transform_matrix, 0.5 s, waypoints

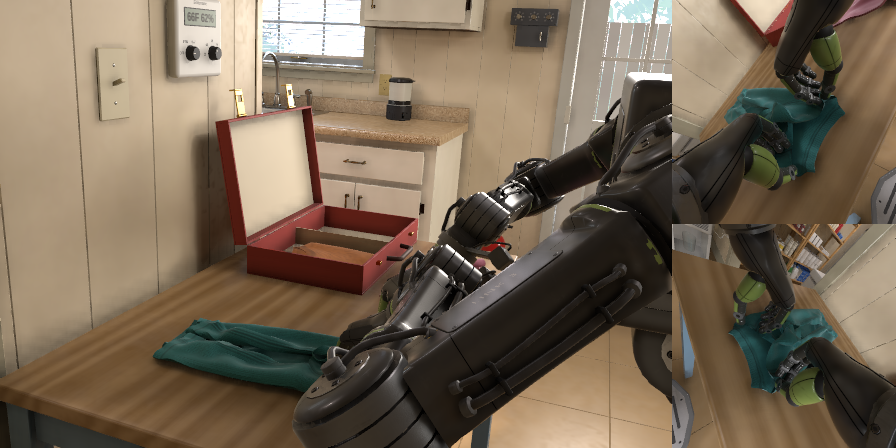R 341 -72 26, 3 2 -100, 80 60 4, 0, tips 16 43 122, 22 56 125, 4 55 124, -12 51 121, -27 54 109. L 345 46 17, 2 -1 -100, -87 49 -3, 27, tips 15 -26 125, 21 -68 126, 5 -69 125, -12 -68 122, -28 -71 109. Base. Camera 126 784 461, 35 -90 -27, -93 -38 4
right matrix: -0.597 0.802 0.030 0.341 0.802 0.597 0.019 -0.072 -0.003 0.035 -0.999 0.026; gripper: 0.000; thumb: 0.016 0.043 0.122; index: 0.022 0.056 0.125; middle: 0.004 0.055 0.124; ring: -0.012 0.051 0.121; little: -0.027 0.054 0.109
left matrix: -0.488 -0.873 0.023 0.345 -0.873 0.488 -0.012 0.046 -0.001 -0.026 -1.000 0.017; gripper: 0.027; thumb: 0.015 -0.026 0.125; index: 0.021 -0.068 0.126; middle: 0.005 -0.069 0.125; ring: -0.012 -0.068 0.122; little: -0.028 -0.071 0.109
base: 0.000 0.000 0.000

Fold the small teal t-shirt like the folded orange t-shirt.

right matrix: -0.597 0.802 0.030 0.342 0.802 0.597 0.019 -0.072 -0.002 0.035 -0.999 0.026; thumb: 0.017 0.054 0.118; index: 0.021 0.047 0.121; middle: 0.004 0.052 0.123; ring: -0.012 0.052 0.121
left matrix: -0.488 -0.873 0.019 0.344 -0.873 0.488 -0.010 0.046 -0.001 -0.022 -1.000 0.015; gripper: 0.008; thumb: 0.017 -0.042 0.120; index: 0.020 -0.059 0.123; middle: 0.004 -0.062 0.124; ring: -0.012 -0.062 0.122; little: -0.028 -0.065 0.109
